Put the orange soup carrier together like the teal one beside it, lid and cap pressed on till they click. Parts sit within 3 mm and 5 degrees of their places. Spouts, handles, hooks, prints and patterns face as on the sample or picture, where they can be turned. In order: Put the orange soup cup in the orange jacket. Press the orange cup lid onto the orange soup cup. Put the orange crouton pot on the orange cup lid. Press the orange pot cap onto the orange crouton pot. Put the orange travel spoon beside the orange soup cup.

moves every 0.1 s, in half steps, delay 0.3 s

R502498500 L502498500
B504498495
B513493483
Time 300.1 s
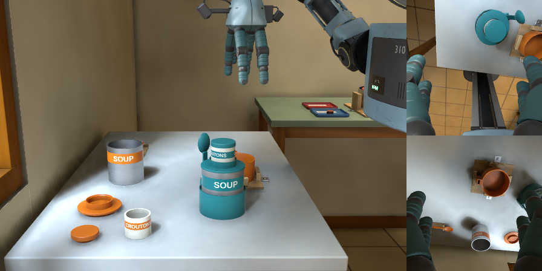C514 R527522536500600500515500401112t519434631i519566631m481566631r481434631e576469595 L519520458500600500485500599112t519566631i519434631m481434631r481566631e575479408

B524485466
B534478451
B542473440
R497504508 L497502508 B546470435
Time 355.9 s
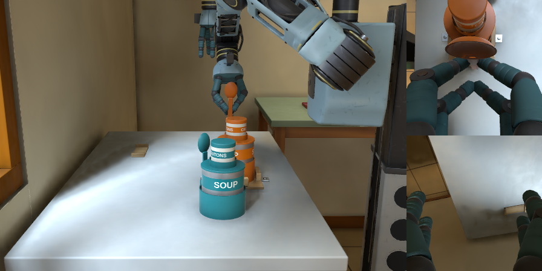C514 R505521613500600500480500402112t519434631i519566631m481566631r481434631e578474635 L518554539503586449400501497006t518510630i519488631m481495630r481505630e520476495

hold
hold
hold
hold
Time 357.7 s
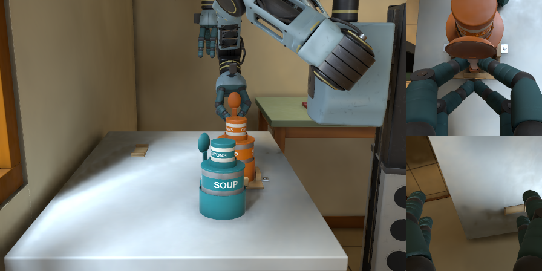C514 R505521613500600500480500402112t519434631i519566631m481566631r481434631e578474635 L519561535504582443400503497006t518510630i519488631m481495630r481505630e519481499

L502534498e482534502
L502532498e482534500
L502532498e484532502
L502530498
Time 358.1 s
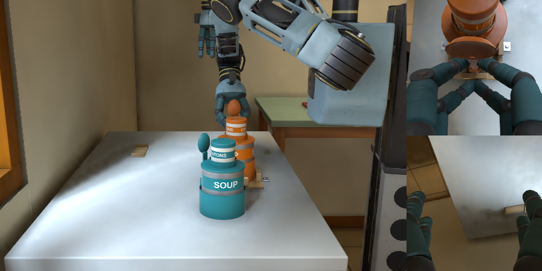C514 R505521613500600500480500402112t519434631i519566631m481566631r481434631e578474635 L519566535504582443400503497006t518510630i519488631m481495630r481505630e517484499

L502526498
L502518498
hold
hold
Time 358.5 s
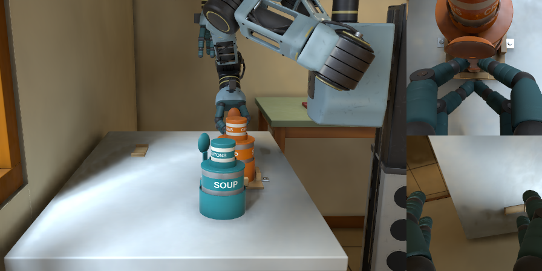C514 R505521613500600500480500402112t519434631i519566631m481566631r481434631e578474635 L519572535504582443400503497006t518510630i519488631m481495630r481505630e514490500

hold
Lt500491496i500515493m500513493r500487493
Lt500497499i500505498m500504498r500496498
Lt500501500i500499500m500499500r500501500
Lt500503500i500497500m500497500r500503500
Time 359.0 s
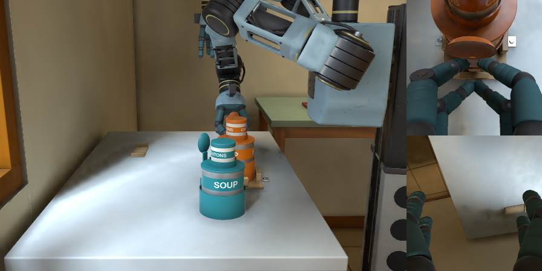C514 R505521613500600500480500402112t519434631i519566631m481566631r481434631e578474635 L519573536504582443400503497008t519511631i519487631m481493630r481506630e514491500

Lt500505500i500495500m500495500r500505500
Lt500510500i500491500m500489500r500512500
Lt500507501i500494500m500489501
Li500497500
Lr500505500
Li500501500
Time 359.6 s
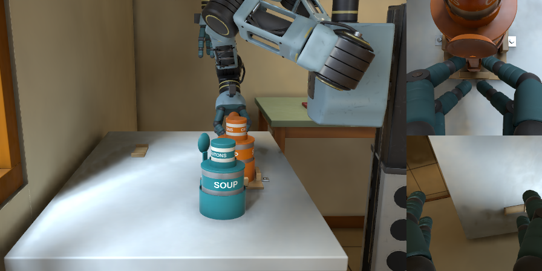C514 R505521613500600500480500402112t519434631i519566631m481566631r481434631e578474635 L519573535504582443400503497024t519519631i519480631m481485631r481515631e514491500

L502496500t500505500i500495500m500493500r500507501
L501482512t500513500i500488500m500486500r500513501
L501462528
L501436548r500509500
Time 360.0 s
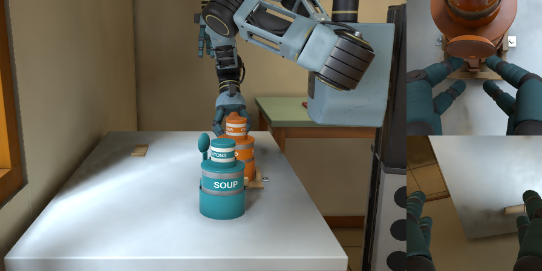C514 R505521613500600500480500402112t519434631i519566631m481566631r481434631e578474635 L519573536504582443400503497026t519521631i519479631m481480631r481521631e514491500

L500414556
L500400544
L502396522
L502404500
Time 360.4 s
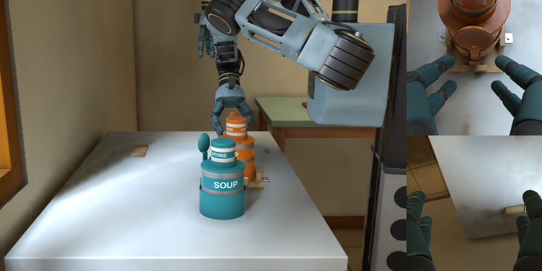C514 R505521613500600500480500402112t519434631i519566631m481566631r481434631e578474635 L519565542504582443400503497049t519533631i519468631m481468631r481532631e516489503

L503418488
L503444486
hold
hold
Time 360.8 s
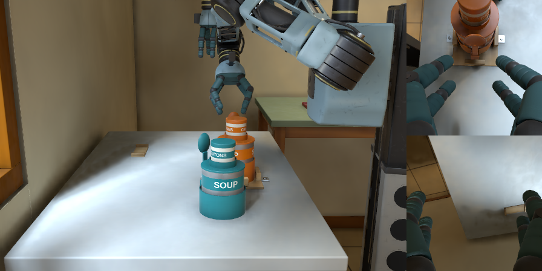C514 R505521613500600500480500402112t519434631i519566631m481566631r481434631e578474635 L519550544504582443400503497050t519533631i519467631m481467631r481533631e519484502

hold
hold
hold
hold
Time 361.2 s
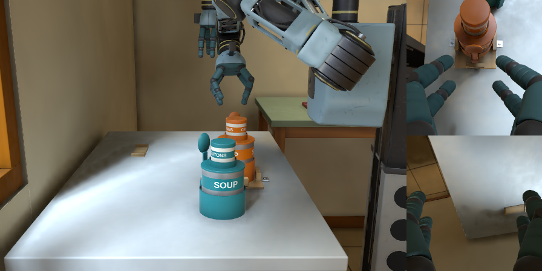C514 R505521613500600500480500402112t519434631i519566631m481566631r481434631e578474635 L519546544504582443400503497050t519533631i519467631m481467631r481533631e519482501

hold
hold
hold
hold
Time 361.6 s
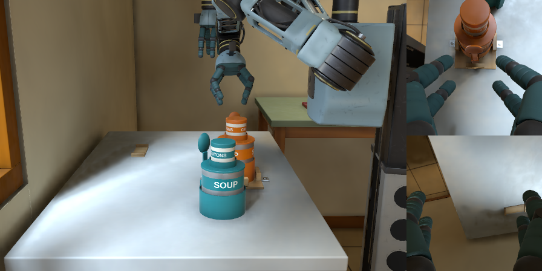C514 R505521613500600500480500402112t519434631i519566631m481566631r481434631e578474635 L519546543504582443400503497050t519533631i519467631m481467631r481533631e519482501

hold
hold
hold
hold
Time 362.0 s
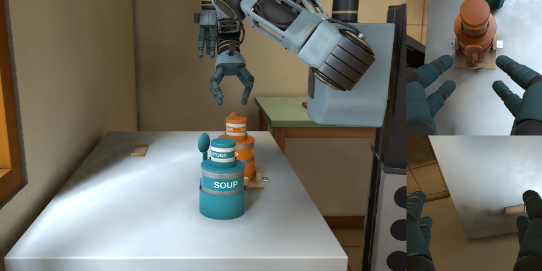C514 R505521613500600500480500402112t519434631i519566631m481566631r481434631e578474635 L519546543504582443400503497050t519533631i519467631m481467631r481533631e519482501

done
